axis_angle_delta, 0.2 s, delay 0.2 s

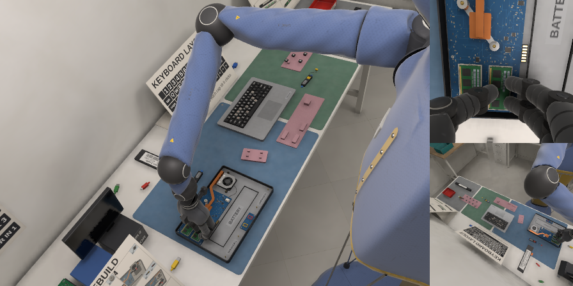R 640 86 39, 0 0 -100, -98 22 0, 7, tips 0 -16 177, 15 14 178, -15 14 178. Base. Camera 207 581 1239, 33 -55 -77, -92 -35 -14

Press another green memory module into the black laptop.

position: 0.0 0.0 -0.1; rotation: 0.95 -0.20 -0.25 0.1; gripper: 1.6; thumb: 0.0 -0.4 0.0; index: 0.0 0.4 0.0; middle: 0.0 0.3 0.0
base: 0.0 0.0 0.0
